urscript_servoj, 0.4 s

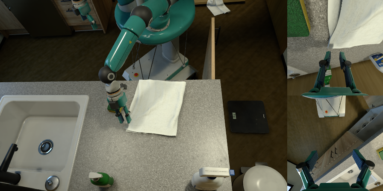R joints -42 36 77 -15 81 46, 435 59 1077, 0 0 -100, 0 100 0, 96. L joints 21 45 59 -49 53 37, 620 550 937, 21 46 -86, -64 73 23, 26. Torso joints 516. Camera 701 983 1821, -22 -46 -86, -75 64 -15
servoj([-0.7309, 0.6302, 1.3393, -0.2608, 1.4171, 0.8029]) # right
rq_move(0) # right
servoj([0.3661, 0.7795, 1.0225, -0.8478, 0.9328, 0.6386]) # left
rq_move(186) # left
set_torso([0.516])

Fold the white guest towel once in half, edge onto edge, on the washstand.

servoj([0.3974, 0.6980, 0.9773, -0.6322, 1.0427, 0.4404]) # left
